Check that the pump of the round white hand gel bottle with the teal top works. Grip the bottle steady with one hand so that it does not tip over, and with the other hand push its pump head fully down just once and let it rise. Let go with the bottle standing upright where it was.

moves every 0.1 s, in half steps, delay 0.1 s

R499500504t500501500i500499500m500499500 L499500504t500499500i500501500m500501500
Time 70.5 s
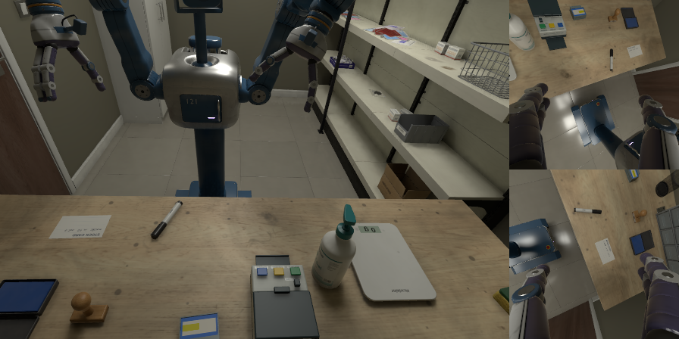C537 R401564397519595474477479405126t500425646i512574647m488574647e389524497 L519560405458586471411467531126t500575645i512426647m488426647e531527505

R510498498501500496500t500512500i500488500m500488500 L500500498495504505500t500488500i500512500m500512500
R526500488501498492500 L500504486486512512500i500512500m500512500
R546502475500496486500t500511499i500489499m500489499 L505510468475522520500t500489500i500511500m500511500
R564502463501494480500t500507499i500490499m500490499 L509514453465526529500t500497500i500499500m500499500
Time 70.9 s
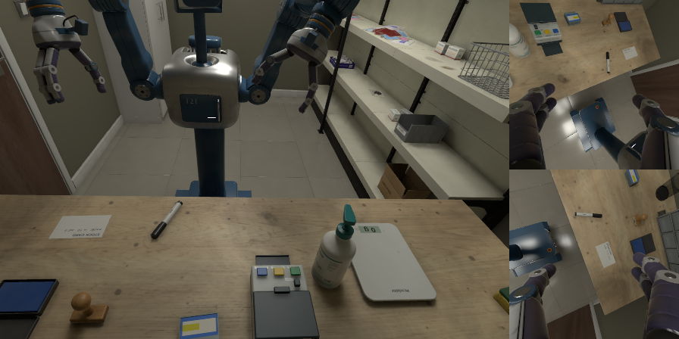C537 R405564396523594475477480405109t500436646i512562647m488562647e390525495 L519561403452582468415465539110t500564646i512437647m488437647e533527505

R575504461502494476500t500506500i500489500m500489500 L516516446458526534500t500495502i500504501m500504501
R579506461502492474500t500506500i500488500m500488500 L525516441452520533500t500501500i500504500m500504500
R580506466502492472500t500506500i500488500m500488500 L535518441447512530500t500499499i500503499m500503499
R579506470502490472500t500507500i500488500m500488500 L548520440445504530500t500499498i500502499m500502499
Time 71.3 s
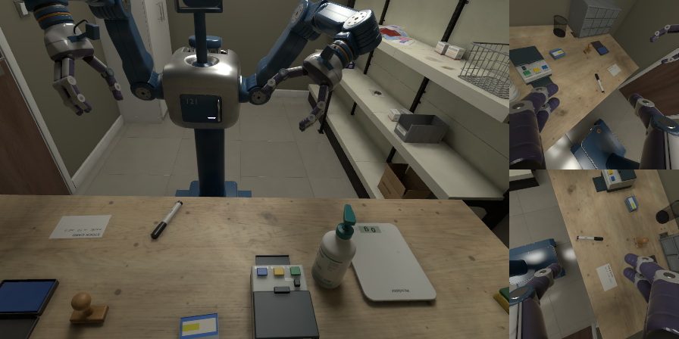C537 R421565387539589479479486403089t500444646i512550647m488550647e394528485 L522563390430557457432464564103t500561647i512441647m488441647e544533500

R579506472502490474500t500508500i500488500m500488500 L562528439445496526500t500493501i500505501m500505501
R581508474502490474500t500509500i500488500m500488500 L574538436446488522500t500481501i500514501m500514501
R585508476502490472500t500509500i500488500m500488500 L584550442451478517500t500496500i500504500m500504500
R584510480502488472500t500509500i500488500m500488500 L586558450458472512500t500505499i500496499m500496499
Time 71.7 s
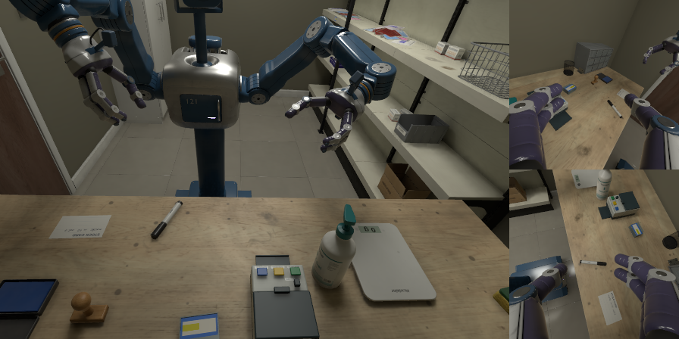C537 R438566380556581484484492402066t500453646i512536647m488536647e399533475 L535570375424524439435479573084t500550647i512449648m488449648e557544494

R583510484503488470500t500509500i500488500m500488500 L585566460467470507500
R585510489503488470500t500511500i500488500m500488500 L582574466473470502500
R586512491505486468500t500512500i500495500m500495500 L577584471480468497500
R586514495505486468500t500512500i500495500m500495500 L570592476486470496500
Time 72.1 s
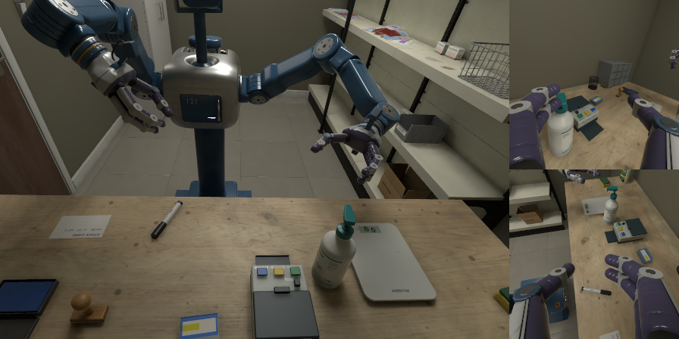C537 R456568376572569492491497400040t500465646i512522647m488522647e405540466 L553584366438505422422492562099t500559646i512443647m488443647e566555491

R585514499505486468500t500512500i500496500m500496500 L557598482493472495500i500499500m500499500
R586514505503486468500t500503500i500499500m500499500 L545602487495476491500
R581514510503486470500t500507498i500492498m500492498 L526602490500482490500
R573514515502488474500t500505500i500499500m500499500 L503592492503490492500
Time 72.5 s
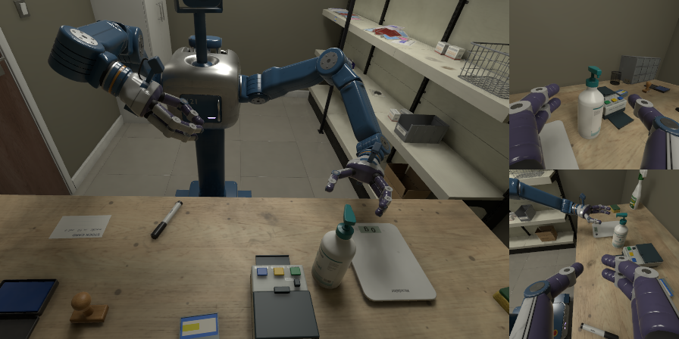C537 R474570373585553502501502400026t500475646i512519647m488519647e410550457 L564605360453503412412499547100t500559646i512442647m488442647e570564486

R558512517499492480500t500509497i500494498m500494498 L488574496505494495500
R542508518498496486500t500516494i500489496m500489496 L482552499505498497500
R521504519497498491500t500502500i500499500m500499500 L487526504
Rt500496503i500505502m500505502 L493508507
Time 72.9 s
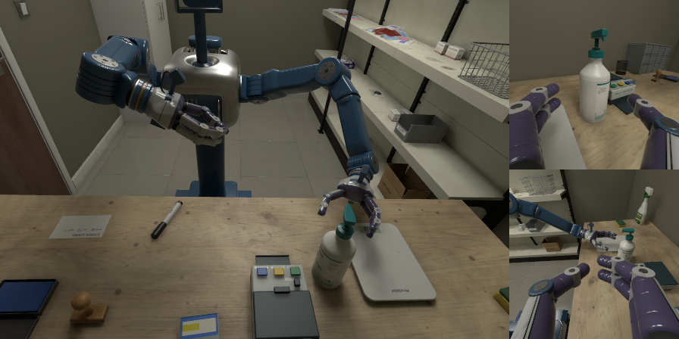C537 R486572374590542507507501400005t500488642i512510644m488510644e415556453 L562620358455506411411500545100t500559646i512442647m488442647e568569479

L501498506502500500500
hold
hold
hold
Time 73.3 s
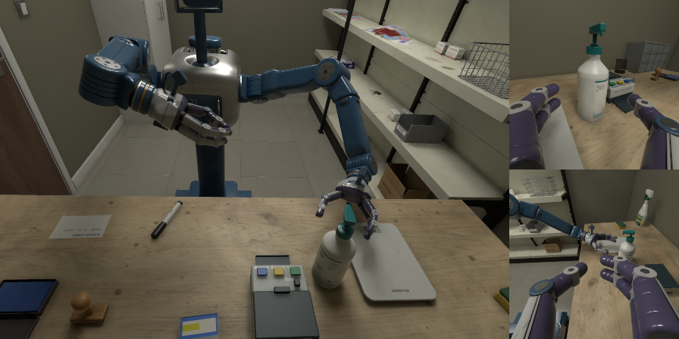C537 R487572374591542507507501400018t500482646i512517647m488517647e416556453 L561620358455507411411500545100t500559646i512442647m488442647e567569478

hold
hold
R497500520 L502494510
hold
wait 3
